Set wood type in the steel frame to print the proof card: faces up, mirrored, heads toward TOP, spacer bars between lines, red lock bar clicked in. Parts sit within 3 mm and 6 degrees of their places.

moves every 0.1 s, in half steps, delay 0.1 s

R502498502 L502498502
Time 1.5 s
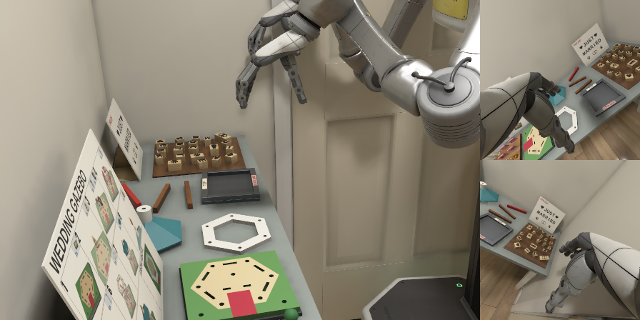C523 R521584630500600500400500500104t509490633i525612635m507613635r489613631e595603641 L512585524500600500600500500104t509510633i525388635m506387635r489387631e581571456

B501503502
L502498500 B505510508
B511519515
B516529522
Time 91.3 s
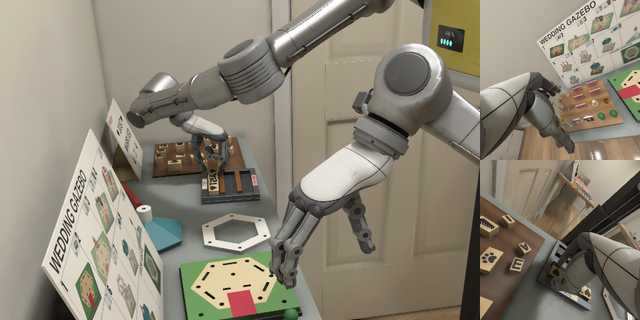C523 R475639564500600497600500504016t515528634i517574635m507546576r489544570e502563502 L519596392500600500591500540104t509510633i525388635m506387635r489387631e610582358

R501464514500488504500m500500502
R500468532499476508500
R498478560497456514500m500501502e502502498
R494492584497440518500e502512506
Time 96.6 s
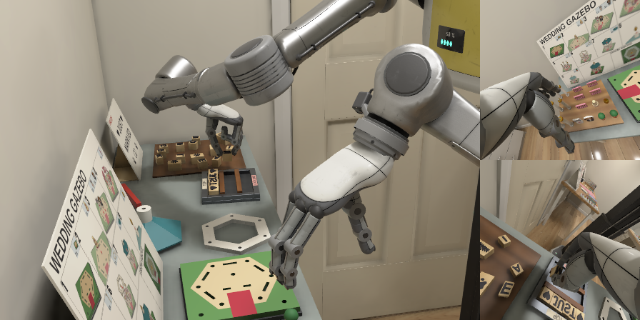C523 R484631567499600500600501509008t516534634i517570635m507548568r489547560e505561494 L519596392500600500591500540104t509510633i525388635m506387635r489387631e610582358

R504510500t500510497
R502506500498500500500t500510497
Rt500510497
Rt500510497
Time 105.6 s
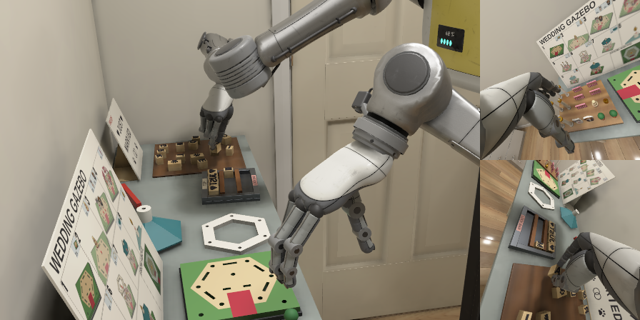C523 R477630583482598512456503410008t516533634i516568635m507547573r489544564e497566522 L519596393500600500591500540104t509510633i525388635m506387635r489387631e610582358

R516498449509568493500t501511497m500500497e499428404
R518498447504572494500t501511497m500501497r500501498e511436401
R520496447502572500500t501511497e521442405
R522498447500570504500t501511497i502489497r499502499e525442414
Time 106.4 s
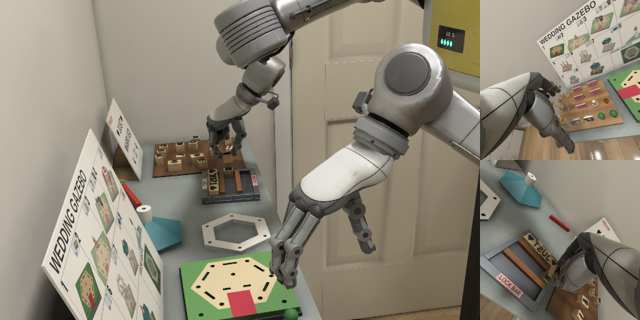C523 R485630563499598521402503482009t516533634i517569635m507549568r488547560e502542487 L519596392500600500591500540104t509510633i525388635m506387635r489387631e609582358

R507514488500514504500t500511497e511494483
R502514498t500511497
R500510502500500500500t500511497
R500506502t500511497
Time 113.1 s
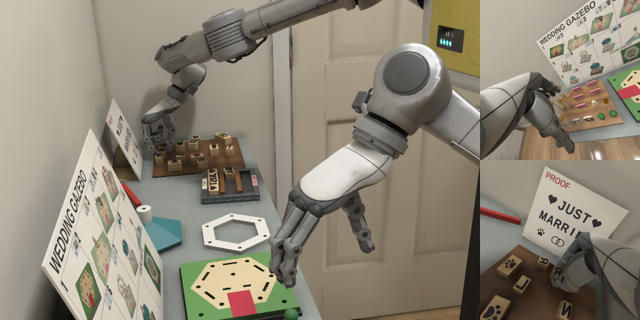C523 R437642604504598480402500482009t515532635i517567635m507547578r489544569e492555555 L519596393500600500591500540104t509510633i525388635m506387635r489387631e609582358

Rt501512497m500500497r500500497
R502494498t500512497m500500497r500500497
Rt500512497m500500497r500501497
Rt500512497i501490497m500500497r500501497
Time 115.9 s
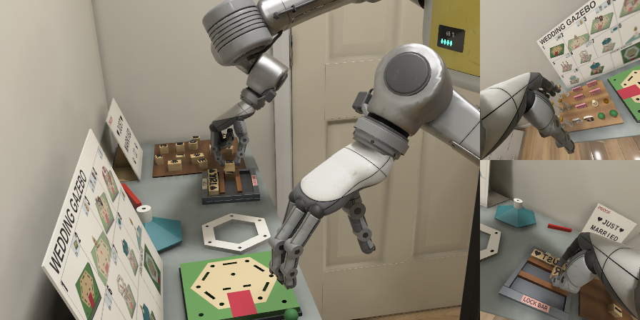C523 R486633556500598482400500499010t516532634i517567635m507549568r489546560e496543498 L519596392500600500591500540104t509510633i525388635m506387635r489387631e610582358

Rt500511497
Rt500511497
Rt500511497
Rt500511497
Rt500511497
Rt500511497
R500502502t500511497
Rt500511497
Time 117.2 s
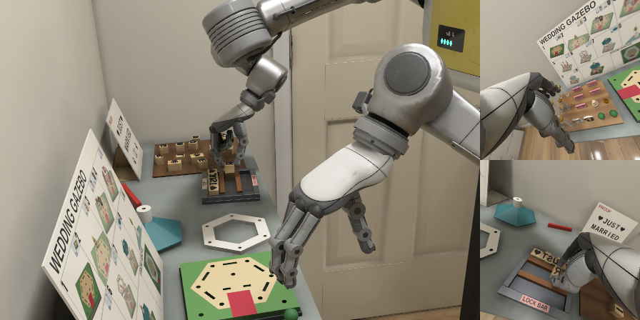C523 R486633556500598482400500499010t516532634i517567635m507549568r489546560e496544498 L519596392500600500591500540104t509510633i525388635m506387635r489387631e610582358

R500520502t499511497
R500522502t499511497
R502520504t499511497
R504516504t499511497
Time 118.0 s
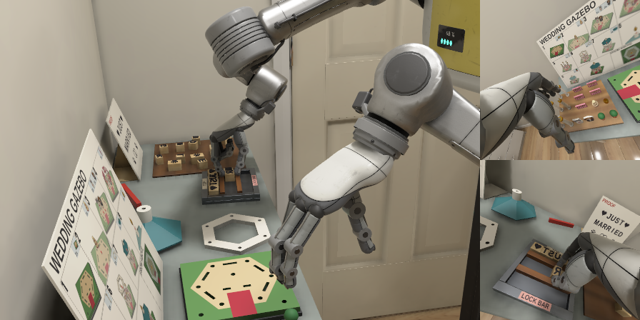C523 R486640557500598482400500499010t516532634i517568635m507549568r489546560e497549499 L519596392500600500591500540104t509510633i525388635m506387635r489387631e610582358

Rt500499500
Rt500499500i500501500
Rt500497500i500503500
hold
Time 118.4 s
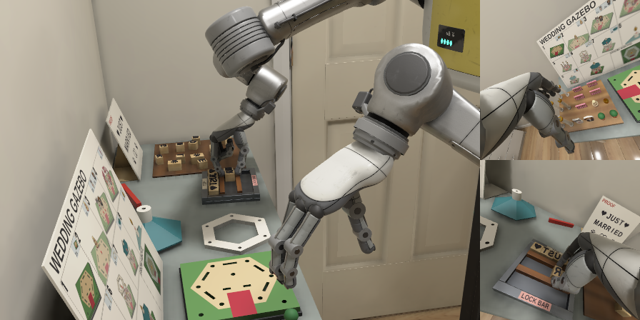C523 R486639557500598482400500499013t515530634i517570635m507549568r489546560e497549499 L519596392500600500591500540104t509510633i525388635m506387635r489387631e610582358

Ri500503500m500499504r500499503
Rm500499506r500499506
Rm500500506r500499507
Ri499501500m500500503r500499506
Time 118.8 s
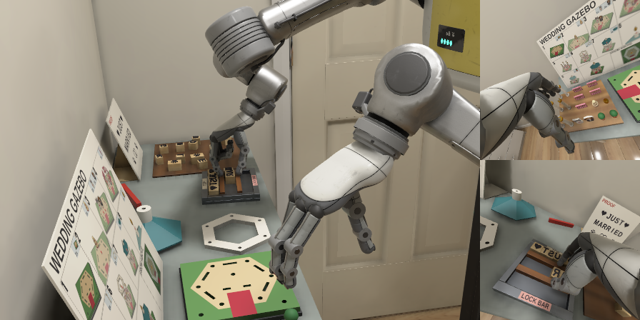C523 R486639557500598482400500499016t515528634i517573635m507548572r489545564e497549499 L519596392500600500591500540104t509510633i525388635m506387635r489387631e610582358

Rm500500502r500499505
Rm500500502
Rm500500502r500499502
R502496500m500500502
R502482500m500500502e494482500
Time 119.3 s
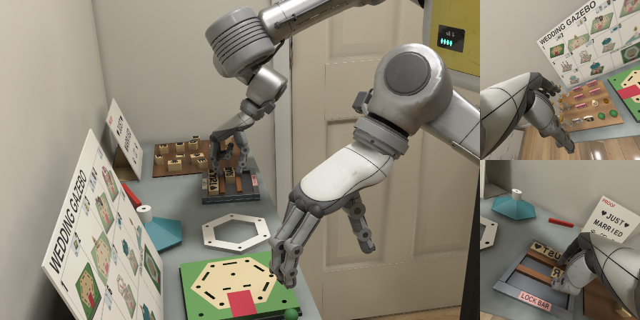C523 R486639557500598482400500499017t515528634i516574635m507547576r489544571e497549499 L519596392500600500591500540104t509510633i525388635m506387635r489387631e610582358

R500468502500502500500m500500502
R487464513500510498500m500500502
R468468526502522494500m500500502
R443480544505540488500m500500502
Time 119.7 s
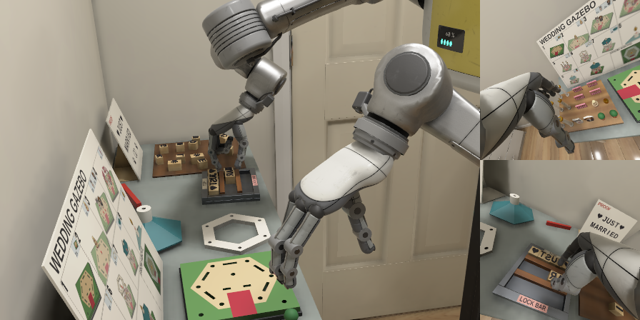C523 R484634558500598483400500502017t515528634i516574635m507547578r489543571e496544499 L519596392500600500591500540104t509510633i525388635m506387635r489387631e609582358

R419492560507556484500e483438509
R405496569507566484500e485448515
R402498573509570489500e496482504
R404496573513572493500e500502502
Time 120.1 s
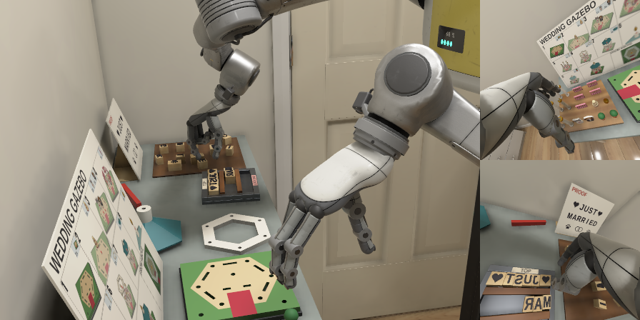C523 R469632570504599484409510539017t515528634i516574635m507547580r489543571e492533502 L519596392500600500591500540104t509510633i525388635m506387635r489387631e610582358

R409498569514570497500e497510510
R419496558516560499500e492508521
R432496549516548501500e499524512
R439494544516540503500e514570497
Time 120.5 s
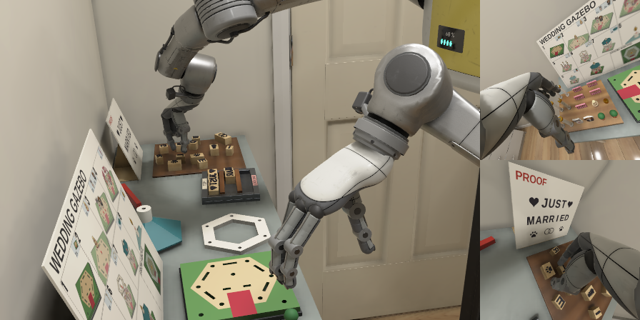C523 R450632585503599489439510579017t515528634i516574635m507547580r489543571e491533506 L519596392500600500591500540104t509510633i525388635m506387635r489387631e610582358

R447504534516536503500
R460512527514530501500
R475518516510520501500
R491520507
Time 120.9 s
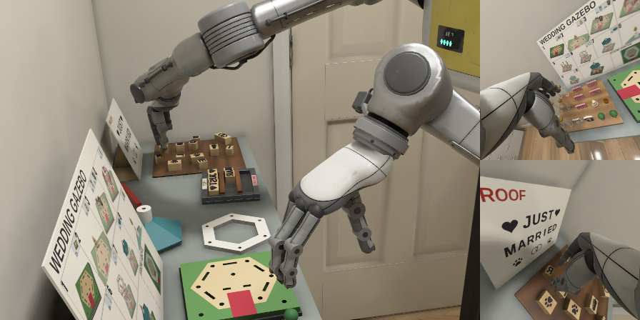C523 R438633593501600498462502593017t515528634i516574635m507547580r489543571e494549507 L519596392500600500591500540104t509510633i525388635m506387635r489387631e610582358

R500514502
R502508500502500502500
hold
hold
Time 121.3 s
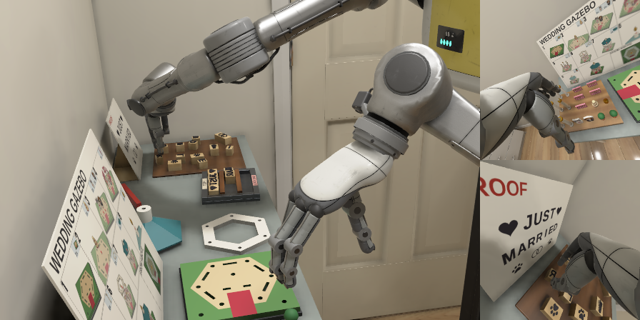C523 R437636594501600500466500594017t515528634i516574635m507547580r489543571e496555508 L519595393500600500591500540104t509510633i525388635m506387635r489387631e610582358

hold
R504498502e508520501
Re520546500
Re530564500
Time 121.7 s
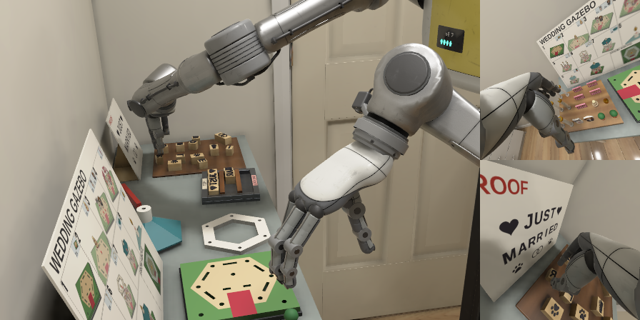C523 R437636594500600501466500594017t515528634i516574635m507547580r489543571e497556507 L519596392500600500591500540104t509510633i525388635m506387635r489387631e610582358

Re534570507
Re535570513
Re535568519
Re536568525
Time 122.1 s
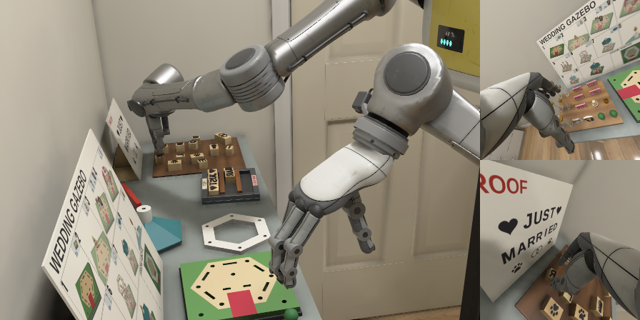C523 R437636594501600501466499594017t515528634i516574635m507547580r489543571e504570508 L519596392500600500591500540104t509510633i525388635m506387635r489387631e610582358

Re536566531
Re535562539
Re537558545
Re534552551
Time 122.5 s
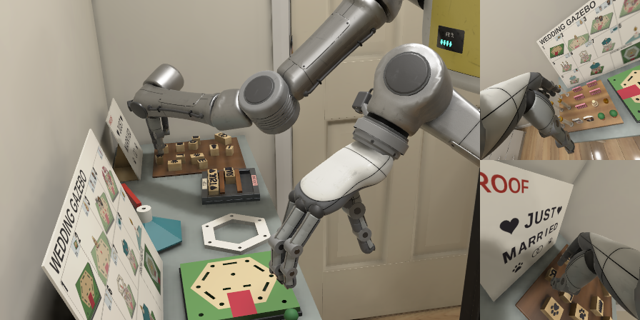C523 R437636594501600501466499594017t515528634i516574635m507547580r489543571e512584514 L519596392500600500591500540104t509510633i525388635m506387635r489387631e609582358

Re534548555
R502496504498500502500e532546561
Re531540565
Re529534570
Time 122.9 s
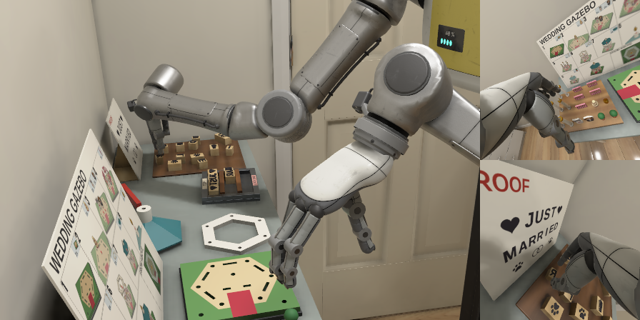C523 R437636594501600501466499594017t515528634i516574635m507547580r489543571e520595525 L519596393500600500591500540104t509510633i525388635m506387635r489387631e610582358

R502496504e529528574
Re521520564
R502496504
hold
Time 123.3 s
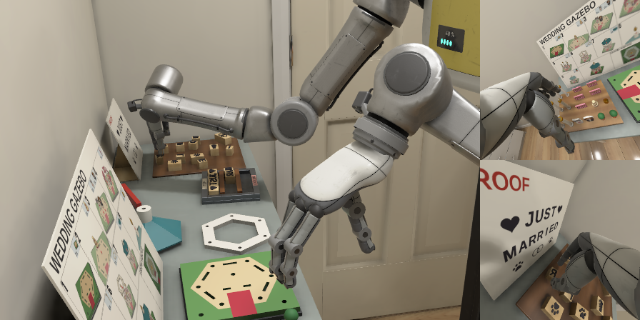C523 R437637594501600501466499594017t515528634i516574635m507547580r489543571e526602539 L519596393500600500591500540104t509510633i525388635m506387635r489387631e610582358

hold
R500502502
R500510504500502502500
R502516504
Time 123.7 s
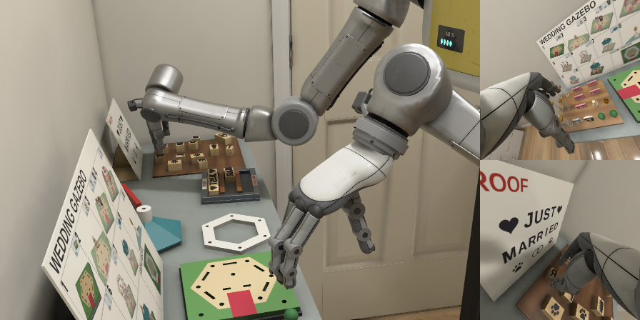C523 R437637594500600500466500594017t515528634i516574635m507547580r489543571e527602540 L519596392500600500591500540104t509510633i525388635m506387635r489387631e610582358

R502518502t500501500i500498500
R502512500500500500500t501504500i500495500
R502504500i500495500
R502500500t500504500i500494500
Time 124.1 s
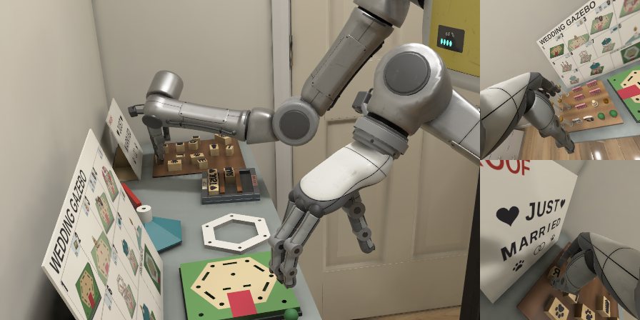C523 R437641595500600500467500594015t515529634i516572636m507547580r489543571e527603540 L519596393500600500591500540104t509510633i525388635m506387635r489387631e609582358

Rt501503500i501494500
Rt499500500i500498499
Rt500504499i501495498m500500499r500500499
Rt501509497i501491497m500500497r500500497
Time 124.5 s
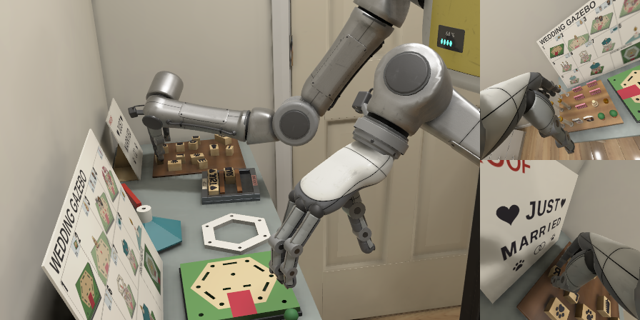C523 R437641595500600500467500594011t515531634i517568636m507547580r489543571e527603540 L519596393500600500591500540104t509510633i525388635m506387635r489387631e609582358

Rt501512497i502490497r500500497
R502492500t501511497m500500497r500500497
R502468500t501511497m500500497r500500497
R504444498500498500500t501511497i501490497m500500497r500500497
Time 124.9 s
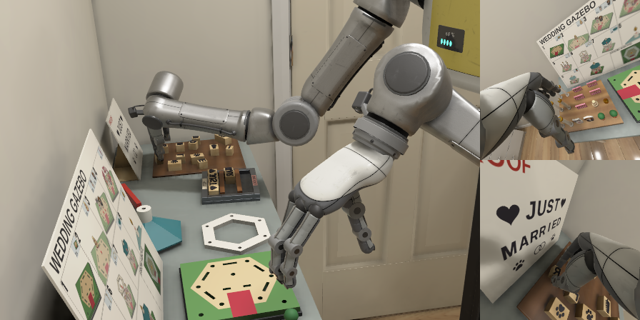C523 R437641595500600500467500594009t516532634i517567635m507547577r489543568e527603540 L519596393500600500591500540104t509510633i525388635m506387635r489387631e609582358

R517442487498488498500t501511497m500500497r500500497
R534454472494476496500t501510497m500500497r500501497
R560474452490458493500e551532486
R581490434489442491500t501511497m500500497r500501498e575544486
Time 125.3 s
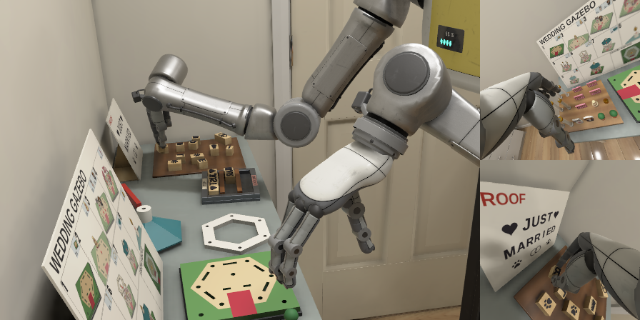C523 R440630592501600498458502591009t516532634i517567635m507548573r489544564e528604538 L519596393500600500591500540104t509510633i525388635m506387635r489387631e609582358

R596498421491430491500
R601498413492426493500t501511497m500500497r500501498
R603500411496424498500e610542498
R601500413500426502500t501511497m500501498r500501499e627540544
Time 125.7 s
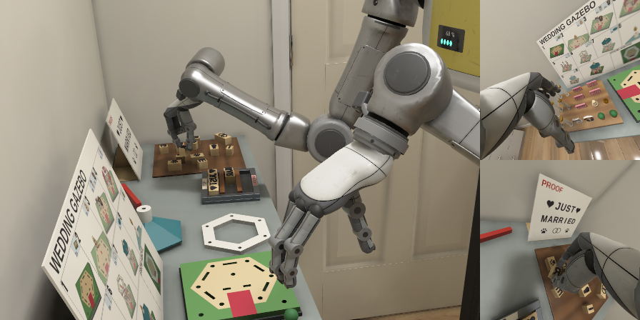C523 R459629575508600495421509561009t516532634i517567635m507548570r489545561e548614534 L519595393500600500591500540104t509510633i525388635m506387635r489387631e609582358

R598500417502428506500e638532583
R594502425501434510500e633518600
R575508441497450510500e606504588
R549514462496466506500e573494568
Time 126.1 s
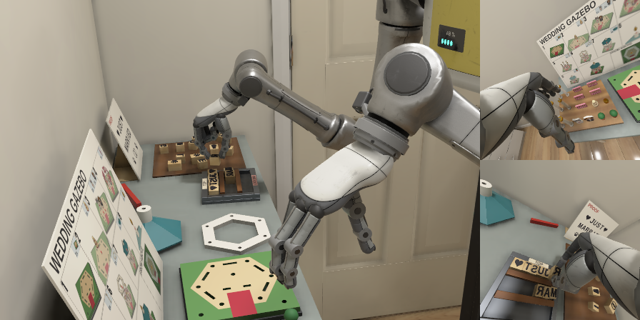C523 R479629557503600503401503513010t516532634i517567635m507549568r489546560e577620548 L519596392500600500591500540104t509510633i525388635m506387635r489387631e609582358

R526516480496482502500e540492549
R511516493e520494534
R502512500496498500500e508496527
R502508500e504496524
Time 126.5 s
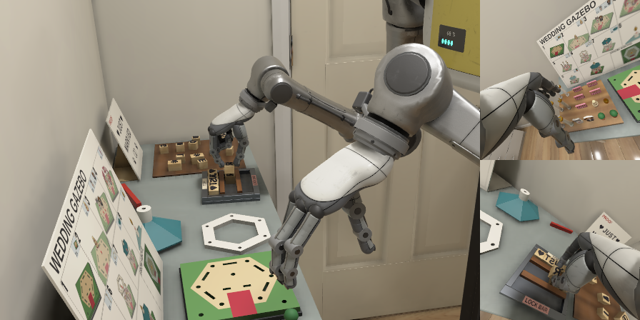C523 R486632552500600502400500498010t516532634i517567635m507549568r489546560e588619559 L519596392500600500591500540104t509510633i525388635m506387635r489387631e609582358

Re501498516
hold
hold
R500510502502502502500e504498504
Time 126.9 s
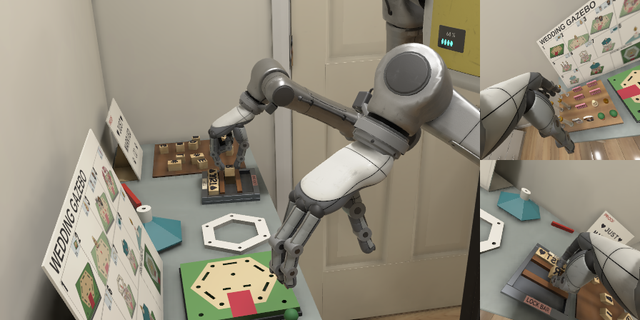C523 R486633552501600501400501497010t516532634i517567635m507549568r489546560e589619562 L519596393500600500591500540104t509510633i525388635m506387635r489387631e609582358

R502522502502504502500e511496511
R504524502e511496517
R502522504e508494521
R502516504e504494520
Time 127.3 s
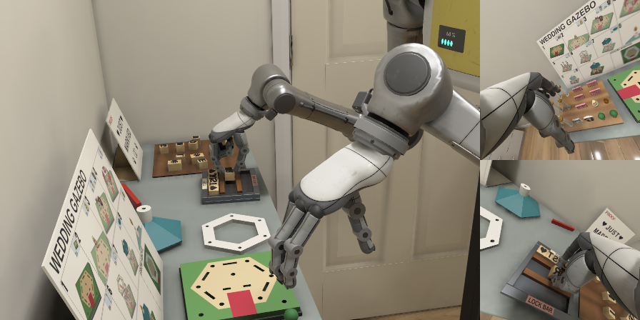C523 R486637552500600502400500499010t516532634i517567635m507549568r489546560e591618564 L519596392500600500591500540104t509510633i525388635m506387635r489387631e609582358

R502512504500500500500t501508498i501493498r500501500e502494520
Rt500503499i500498499r500501500e499496514
Rt500499500i500501500r500499500
Rr500499500
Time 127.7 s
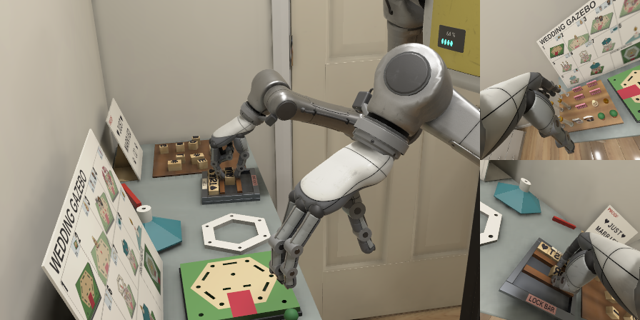C523 R486640552500600502400500499010t516532634i517568635m507549568r489547560e592617569 L519596392500600500591500540104t509510633i525388635m506387635r489387631e609582358

Rt500499500
Rt500499500i500501500
Rt500498500i500503500
Rt500498500
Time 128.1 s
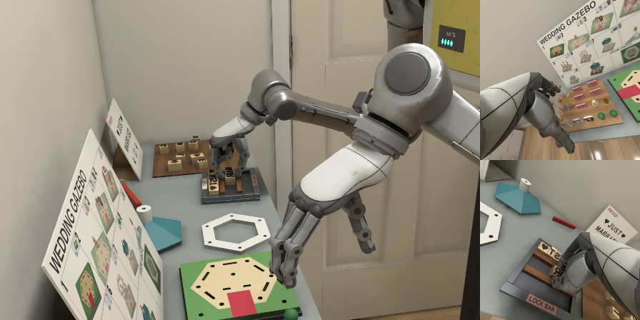C523 R486640552500600502400500499013t515530634i517569635m507549568r489546560e592617569 L519596392500600500591500540104t509510633i525388635m506387635r489387631e609582358

Ri500503500m500499505r500499504
Rm500498508r500498506
Rm499498508r500498508
Ri500501500m499500503r500499506
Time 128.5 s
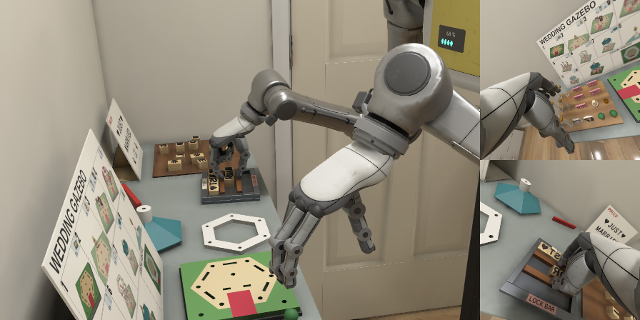C523 R486639552500600502400500499015t515528634i517573635m507547572r489544564e592617569 L519596392500600500591500540104t509510633i525388635m506387635r489387631e609582358

Rm500500502r500500504
Rm500500502
Rr500500501
R502496500m500500502r500500501
R502484500m500500502
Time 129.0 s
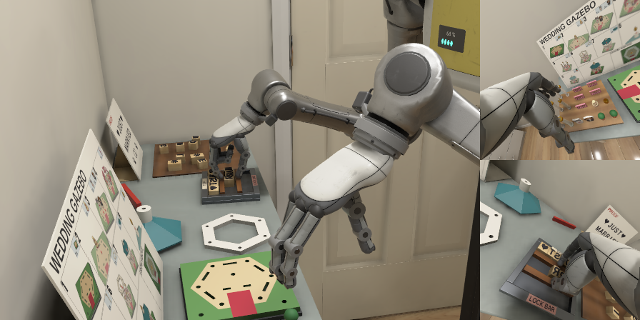C523 R486639552500600502400500499016t515528634i517574635m507546577r489543571e592617569 L519596392500600500591500540104t509510633i525388635m506387635r489387631e609582358

R502468502500502500500m500501502
R499464512500510496500
R498466524501522492500
R497478544497542486500
